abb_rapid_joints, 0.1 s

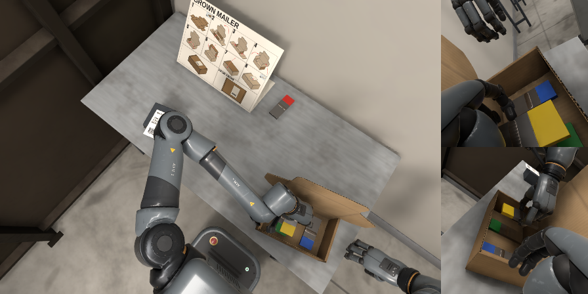R joints -2 54 13 131 96 -96 -46, 398 -273 944, -1 0 -100, 9 100 0, 52, tips 17 13 123, 27 80 124, 6 81 125, -16 81 121. L joints 72 55 -89 135 49 -47 38, 397 -42 889, 0 6 -100, -38 92 5, 24, tips 17 -19 109, 26 -73 110, 6 -45 64, -14 -43 57. Torso joints 630. Base. Camera 192 130 1827, 25 18 -95, 62 -78 1
T_ROB_R: MoveAbsJ [-2.0,53.6,13.0,130.7,96.4,-96.5,-46.3], vmax, fine, tool0;
T_ROB_R: g_MoveTo 51.6;
T_ROB_R: Set_thumb [16.9,12.7,123.4];
T_ROB_R: Set_index [26.6,80.5,124.1];
T_ROB_R: Set_middle [5.6,81.0,125.0];
T_ROB_R: Set_ring [-15.6,81.1,121.1];
T_ROB_L: MoveAbsJ [71.7,55.5,-88.6,134.6,49.2,-47.5,38.4], vmax, fine, tool0;
T_ROB_L: g_MoveTo 23.9;
T_ROB_L: Set_thumb [17.3,-18.6,108.6];
T_ROB_L: Set_index [26.3,-72.9,109.5];
T_ROB_L: Set_middle [5.6,-45.2,63.5];
T_ROB_L: Set_ring [-13.6,-43.0,56.6];
Set_torso [629.9];
Set_base [0.0,0.0,0.0];

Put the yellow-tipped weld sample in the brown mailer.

T_ROB_R: MoveAbsJ [-2.1,53.6,13.1,130.8,96.3,-96.5,-46.3], vmax, fine, tool0;
T_ROB_R: g_MoveTo 51.4;
T_ROB_R: Set_thumb [16.9,12.6,123.4];
T_ROB_R: Set_index [26.8,80.6,124.1];
T_ROB_R: Set_ring [-15.5,80.7,121.0];
T_ROB_L: MoveAbsJ [66.9,53.1,-91.0,131.1,42.6,-45.8,38.6], vmax, fine, tool0;
T_ROB_L: g_MoveTo 8.8;
T_ROB_L: Set_thumb [20.2,-34.9,103.3];
T_ROB_L: Set_index [25.4,-58.2,103.8];
T_ROB_L: Set_middle [5.6,-44.8,63.5];
T_ROB_L: Set_ring [-13.4,-42.6,56.6];
